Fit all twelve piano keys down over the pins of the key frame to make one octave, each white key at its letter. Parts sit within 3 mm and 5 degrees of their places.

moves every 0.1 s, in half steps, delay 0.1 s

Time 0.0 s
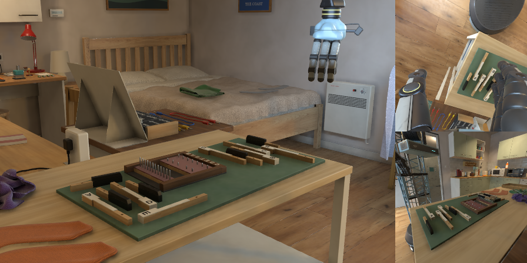C516 R611556621500600500453500412152t500408676i530590678m500590678r470590678e633381580

hold
R500504500
R500516500e500518500
R500534500e500534498
R500546498e500546500
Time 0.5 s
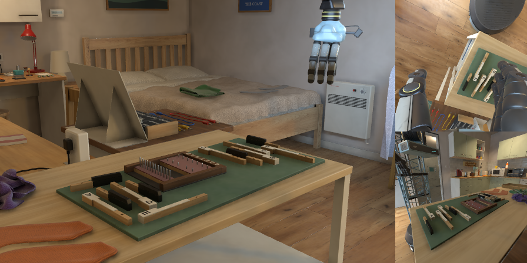C516 R611560621500600500453500412152t500408676i530590678m500590678r470590678e633385580

R500552500e498550506
R502550500e498548506
R500542500e500542500
R500542498e500542500
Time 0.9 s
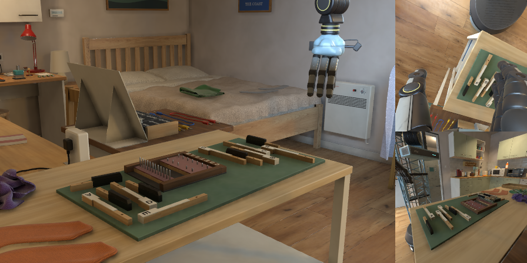C516 R612571621500600500453500412152t500408676i530590678m500590678r470590678e632395581

R500540498e500540500
R500536500e500536498
R500524500e504528492
Re504514492
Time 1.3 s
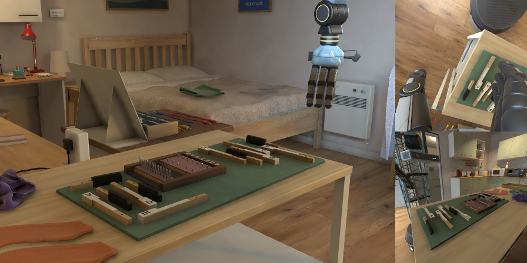C516 R612578621500600500453500412152t500408676i530590678m500590678r470590678e632401581

hold
R500500502
hold
hold
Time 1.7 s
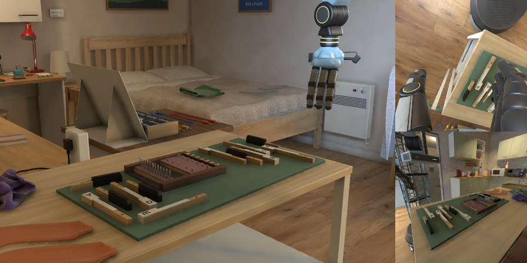C516 R612579621500600500453500412152t500408676i530590678m500590678r470590678e633403580

R496500496t500502500i500498500m500498500r500498500
R490502490500498500500t500505500i500495500m500495500r500495500
R476504476500492500500t500508500i500492500m500492500r500492500
R462508462500488500500t500510500i500491500m500491500r500491500
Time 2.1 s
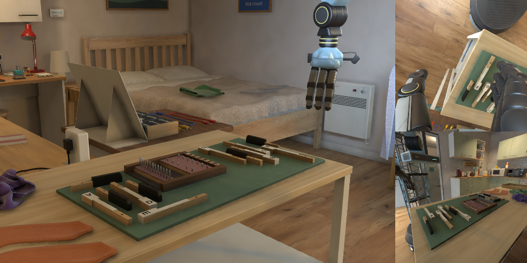C516 R609579618500600500455500411148t500413676i530584679m500584679r470584679e631403579

R450510450500486500500t500510499i500490499m500490499r500490499
R444510442498484500500t500508499i500490499m500490499r500490499
R442510440498484500500t500507500i500490500m500490500r500490500
R442510440500484500500t500506500i500490500m500490500r500490500
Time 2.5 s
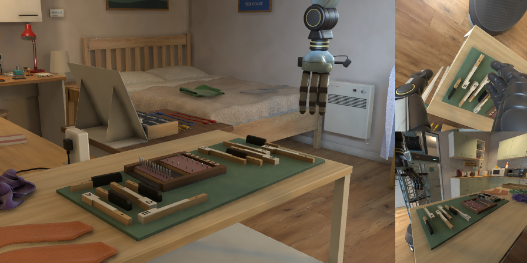C516 R597581607500600500465500406124t500424676i530571678m500571678r470571678e621403576

R442512440500484500500t500507500i500489500m500489500r500489500
R442512442498484500500t500508500i500489500m500489500r500489500
R442510442498484502500t500508499i500489500m500489500r500489500
R442510440498482502500t500508499i500489500m500489500r500489500
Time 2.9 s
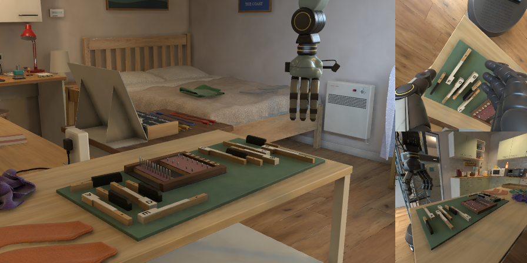C516 R586584596500600499476499403105t500431676i530559678m500559678r470559678e611403573

R440512440498482500500t500509500i500489500m500489500r500489500
R440512440500484500500t500510500i500489500m500489500r500489500
R442510440500484500500t500511500i500488500m500488500r500488500
R442510440498484500500t500510500i500488500m500488500r500488500
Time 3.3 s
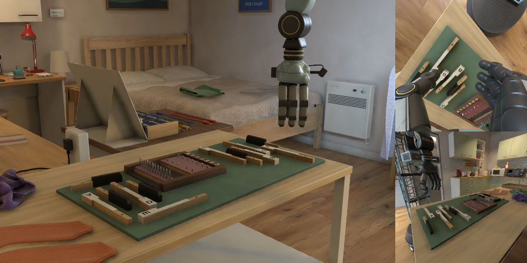C516 R571586581500600499490499401078t500443676i530544678m500544678r470544678e596405565

R442510442498484500500t500510500i500488500m500488500r500488500e448510466
R442512442498484500500t500510500i500489500m500489500r500489500e446510462
R442510440498484500500t500511500i500489500m500489500r500489500
R442510440500482502500t500512500i500489500m500489500r500489500
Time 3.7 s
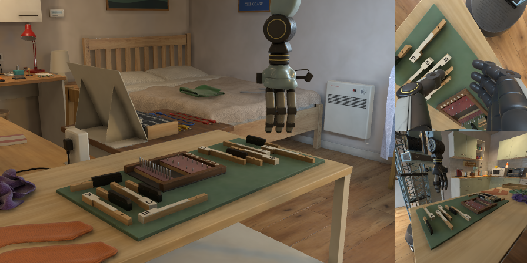C516 R559589568501600497502497400053t500454676i530530678m500530678r470530678e585407557

R442512442500482502500t500512500i500490500m500490500r500490500
R440512440498484500500t500512500i500495500m500495500r500495500
R440510440498484500500t500512500i500496500m500496500r500496500
R442510442500484500500t500512500i500498500m500498500r500498500
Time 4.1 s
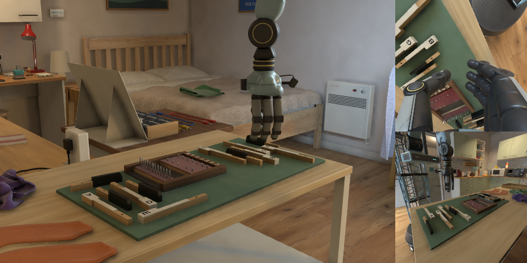C516 R547591557501600497513497401032t500466676i530522678m500522678r470522678e577410551

R442510440500484500500t500502499i500498499m500498499r500498499
R442510440498484500500t500509497i500494498m500494498r500494498
R442510442498484500500t500503500i500500501m500500501r500500501
R442512442498482500500t500503501i500502501m500502501r500502501
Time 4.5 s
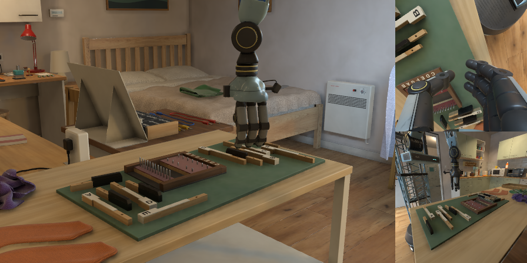C516 R533594543501600496527496404018t500476675i530517677m500517677r470517677e567414542

R442512440500482500500t500499500i500501500m500501500r500501500
R442510440500484502500t500502501i500501500m500501500r500501500
R442510440500484502500e466518460
R442510442498484500500e466522462
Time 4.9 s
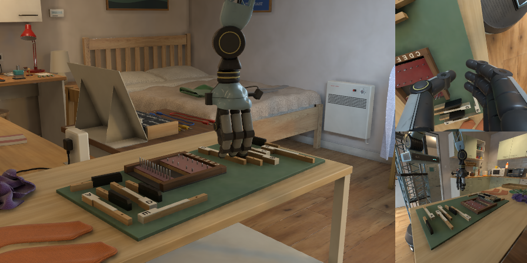C516 R521596531502600496538496407019t500477676i530519678m500519678r470519678e561417536

R440510442498484500500e468524464
R442512442500484500500e470526468
R442512440500484500500e472526470
R442510440498484500500e472528468
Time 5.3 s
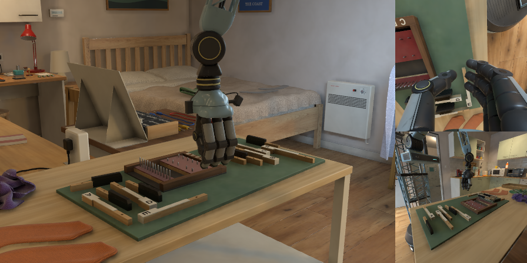C516 R509598518503600496549495413018t500478676i530519678m500519678r470519678e554422528

R442512442498484500500e474528468
R440512442500482502500e474532470
R444520442500484502500e472538472
R448526446500486500500e470542472
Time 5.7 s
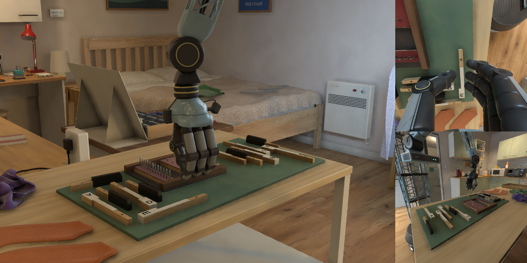C516 R495601506503600496560494420018t500478676i530519678m500519678r470519678e548429521

R458528456500488500500e474540476
R468524468498490502500e480534482
R482516482498494502500e488522490
R492508492e494510496
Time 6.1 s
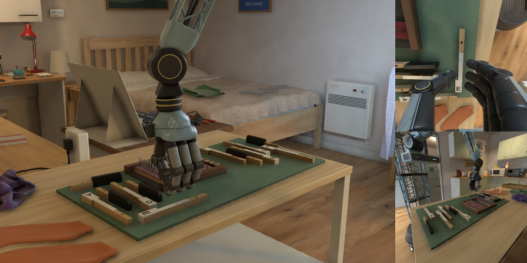C516 R487607497504600495566494425018t500478676i530519678m500519678r470519678e541439516

Re498504500
hold
hold
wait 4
R500510500
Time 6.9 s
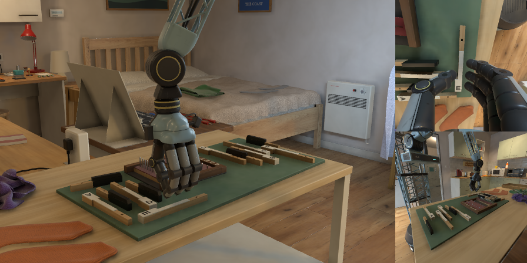C516 R486607496504600495566494425018t500478676i530519678m500519678r470519678e541439516

R502522500
R502532500
R502534500
R502534500
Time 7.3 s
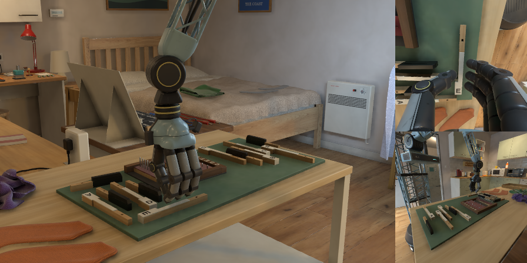C516 R487611496504600495566494425018t500478676i530519678m500519678r470519678e540442516

R500530500
R500522500
R500514500
hold
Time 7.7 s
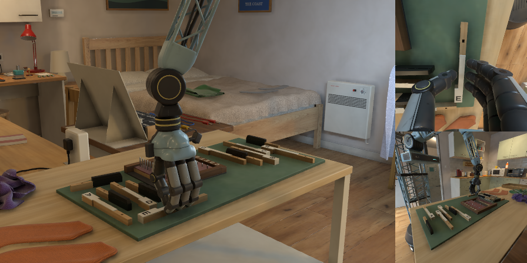C516 R487618497504600495566494425018t500478676i530519678m500519678r470519678e538448515

hold
hold
Rt500503500i500498500m500498500r500498500
Rt500506500i500495500m500495500r500495500
hold
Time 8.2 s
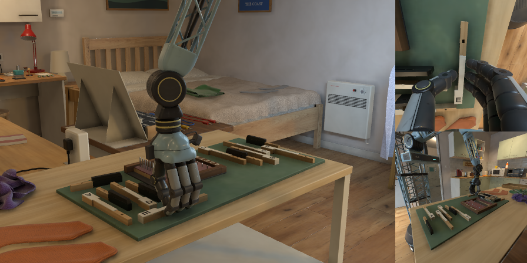C516 R487619496504600495566494425014t500481676i530518678m500518678r470518678e538448515

Rt500506500i500495500m500495500r500495500
Rt500502499i500499500m500499500r500499500
Rt500505498i500498499m500498499r500498499
Rt500509496i500496498m500496498r500496498
Rt500511496i500495498m500495498r500495498
Rt500510496
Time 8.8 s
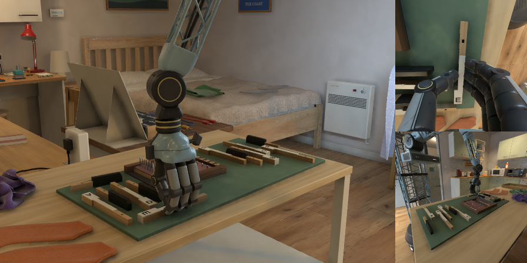C516 R487619496504600495566494425009t500483676i530515678m500515678r470515678e538448515

Rt500510496i500495498m500495498r500495498
hold
hold
R500482500
R500464500
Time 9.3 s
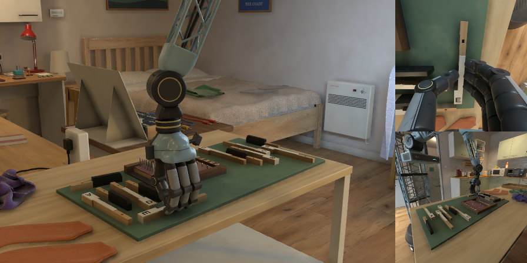C516 R487619496504600495566494425008t500484676i530515678m500515678r470515678e538447515

R500444502500502500500
R500434506500508500500
R500440518500526498500
R500456532500546498500
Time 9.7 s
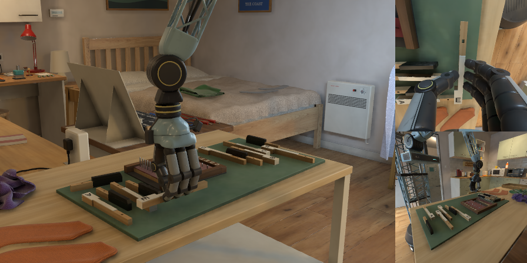C516 R487606497503600495562494422008t500484676i530515678m500515678r470515678e542437516

R502478548500568498500
R502492560500582500500
R500500564498588500500e506490504
R500500564498590500500e504494502
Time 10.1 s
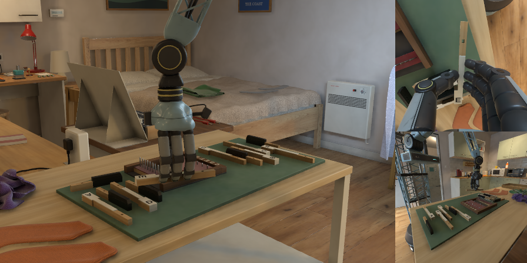C516 R487602508501600494514494401008t500484676i530515678m500515678r470515678e545433518

R500500564500590500500
R500500564500590500500
R500498564500590500500
R502498564500590500500
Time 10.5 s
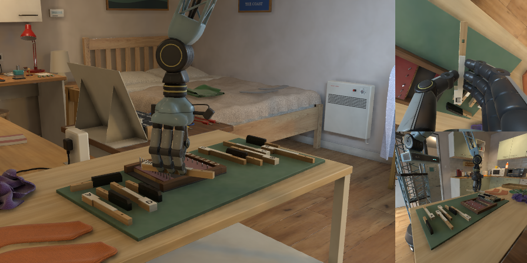C516 R487602520497600494455493411008t500484676i530515678m500515678r470515678e545432518

R502500564500590500500
R500500564502592500500
R500500564502592500500
R500500562500590500500
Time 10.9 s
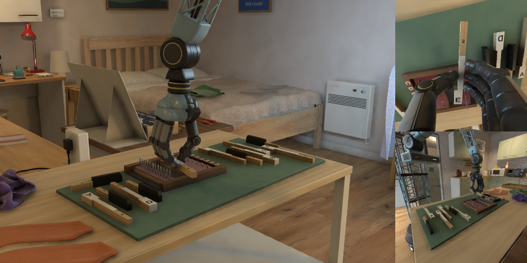C516 R487602536493600498405493469008t500484676i530515678m500515678r470515678e544432516

R500500564500590500500e486514472
R500502564502590500500
R500504558502586500500
R500508556502580502500
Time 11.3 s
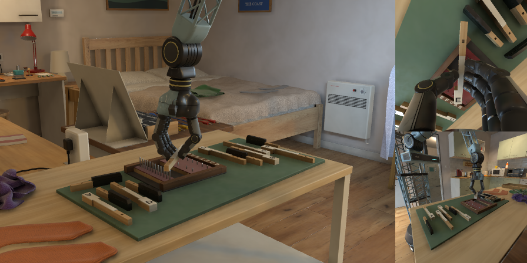C516 R487602550493600502407493536008t500484676i530515678m500515678r470515678e541436510

R500508548502566500500
R500510536502550500500
R498506520502530500500
R502502510502514500500
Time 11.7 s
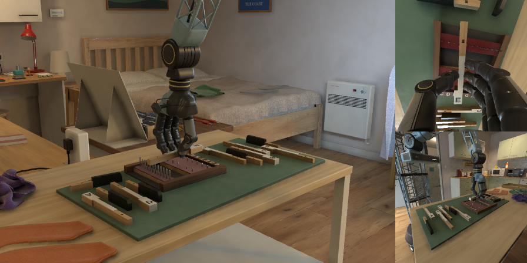C516 R487604560495600506433492574008t500484676i530515678m500515678r470515678e538442507

R500498504
hold
R500500500500500500500
hold
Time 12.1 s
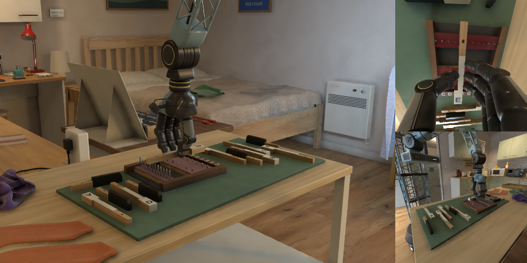C516 R487604561495600506436492576008t500484676i530515678m500515678r470515678e538442507

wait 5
R500502500
R502506500500502498500
R504510502498502498500
R504510500
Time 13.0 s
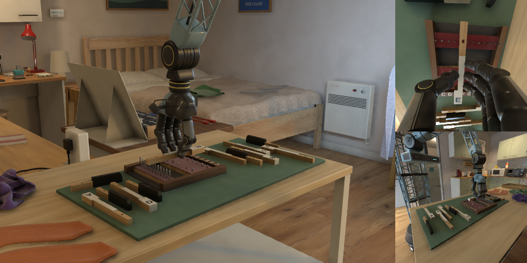C516 R487605561496600506436492576008t500484676i530515678m500515678r470515678e538443506

R504508502
R502508500
R500508500
R502510500
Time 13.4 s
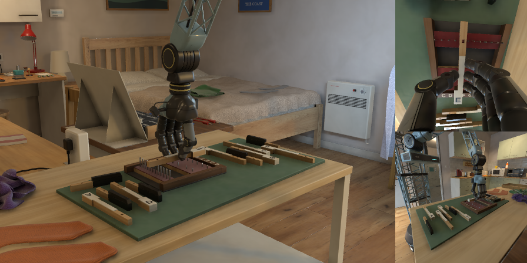C516 R488607561496600505436493577008t500484676i530515678m500515678r470515678e538444508

R502510500
R500510500
R500510500
R500510500
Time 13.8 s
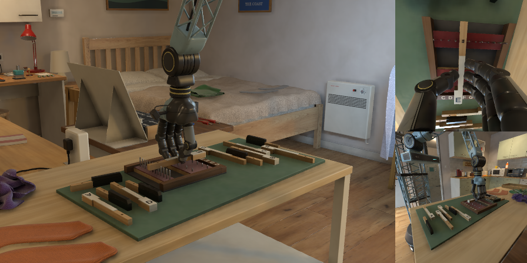C516 R488610561496600505436493577008t500484676i530515678m500515678r470515678e537446508

R500510500
R500510500
R500510500
R500510500
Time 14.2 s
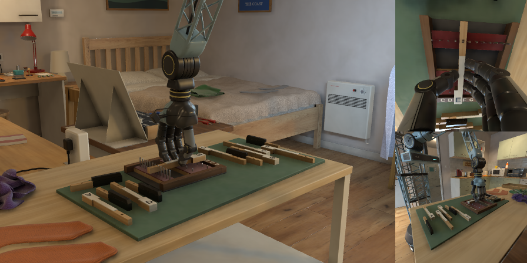C516 R488612561496600505436493577008t500484676i530515678m500515678r470515678e537448509

R500510500
R500510500t500506498i500497499m500497499r500497499
Rt500501500i500499500m500499500r500499500
Rt500499500i500501500m500501500r500501500
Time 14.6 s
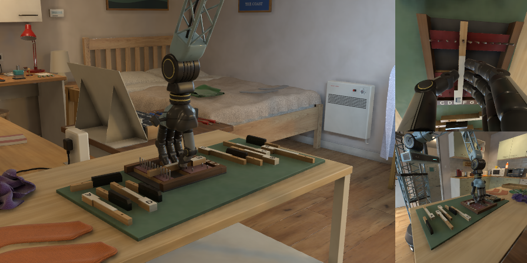C516 R488614561496600505436493577009t500483676i530515678m500515678r470515678e536450509

hold
Rt500499500i500501500m500501500r500501500
Ri500501500m500501500r500501500
Rt500496500i500504500m500504500r500504500
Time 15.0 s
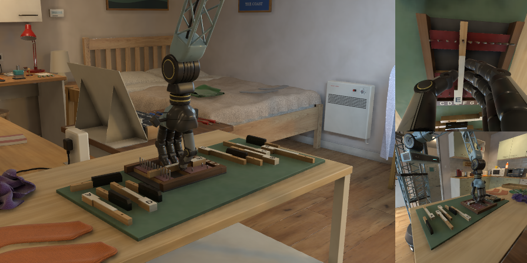C516 R488614561496600505436493577012t500481677i530517678m500517678r470517678e536449509

Rt500496499
Rt500496499i500502500m500502500r500502500
Rt500498500
hold
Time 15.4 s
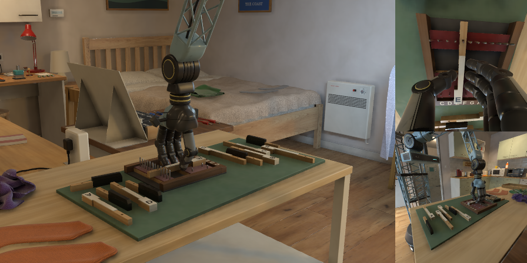C516 R488614561496600505436493577019t500478676i530520678m500520678r470520678e536449509

hold
R502490502t500502500i500499500m500499500r500499500
R502478502t500505498i500498499m500498499r500498499
R502466502500502500500t500502500i500499500m500499500r500499500e504480484
R508462506500506498500e506476484
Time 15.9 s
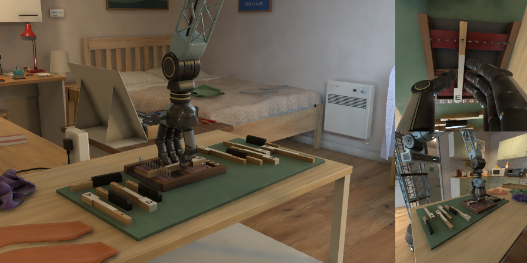C516 R488612561496600505436493577017t500479676i530519678m500519678r470519678e537447509

R522466524500518498500e508476498
R542474546500532500500e510478512
R560488566500548500500
R574496582500560500500
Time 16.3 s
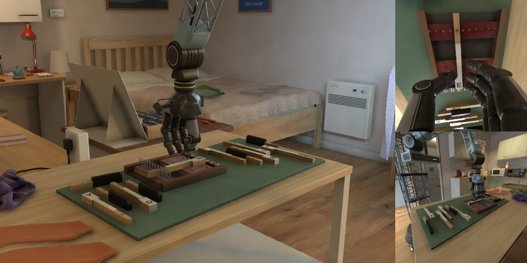C516 R495604568497600506451493587016t500479676i530519678m500519678r470519678e539442510

R580500588498564500500
R582500590498564500500
R580500590500564500500e504512538
R580500588500564498500
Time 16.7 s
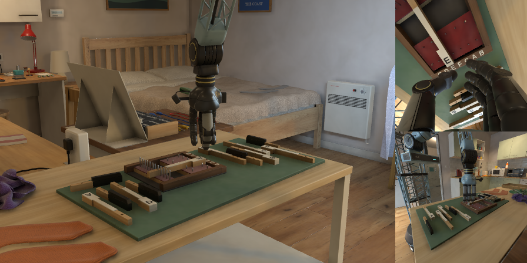C516 R510604584499600506491494599016t500479676i530519678m500519678r470519678e541442518

R580502588500564498500
R582504590500564500500
R578510586500562500500
R572518580500558500500e506538548
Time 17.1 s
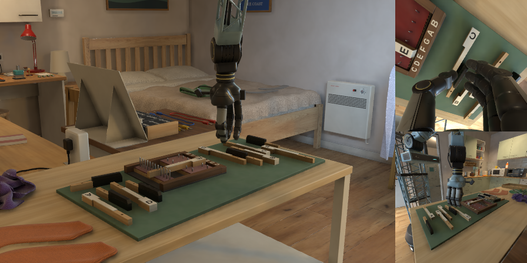C516 R530605606502600505545495589016t500479676i530519678m500519678r470519678e543447531

R560524564502548500500
R544524548502534500500
R526514530500520500500
R512506514500510500500
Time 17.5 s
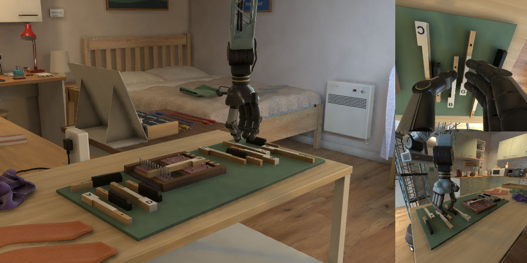C516 R542610619504600504571494570016t500479676i530519678m500519678r470519678e544454539

R504502504
hold
hold
hold
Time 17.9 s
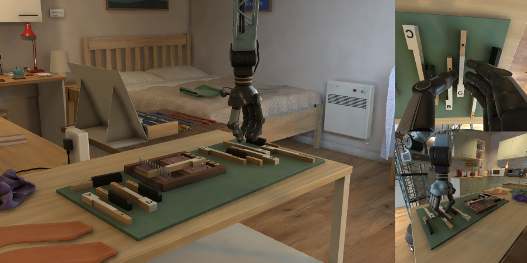C516 R543610620504600504573494568016t500479676i530519678m500519678r470519678e544454540

hold
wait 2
R504512500
R508522498500502500500
R506524500
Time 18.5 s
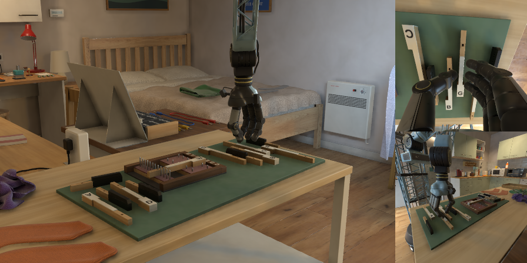C516 R543612619504600504573494568016t500479676i530519678m500519678r470519678e544456540

R502518502
R502514500
R502510500
R504506504
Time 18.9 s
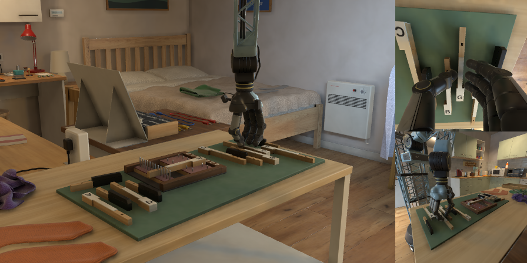C516 R544616620504600504573494568016t500479676i530519678m500519678r470519678e544458542

R508502508
R506508506
R502514502
R500512498
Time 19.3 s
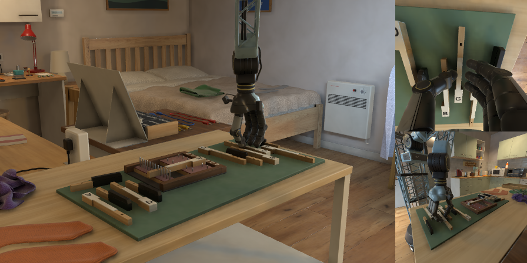C516 R545617621504600504573494568016t500479676i530519678m500519678r470519678e545460543

R500504500
hold
Rt500503500i500498500m500498500r500498500
Rt500506500i500495500m500495500r500495500
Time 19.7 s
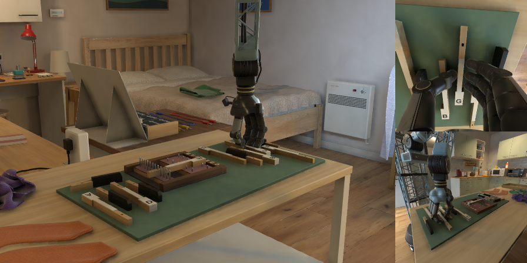C516 R545618621504600504573494568016t500479676i530519678m500519678r470519678e545460544

Ri500495500m500495500r500495500
Rt500506500i500495500m500495500r500495500
Rt500502499i500499500m500499500r500499500
Rt500506498i500498499m500498499r500498499
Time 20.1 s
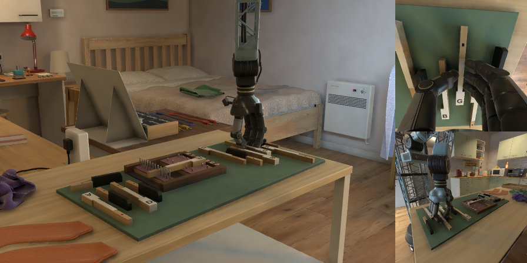C516 R545618621504600504573494568009t500483677i530516679m500515679r470515679e545460544

Rt500509496i500496498m500496498r500496498
Rt500511495i500494498m500494498r500495498
Rr500495498
Rt500511496i500494498m500494498r500494498
hold
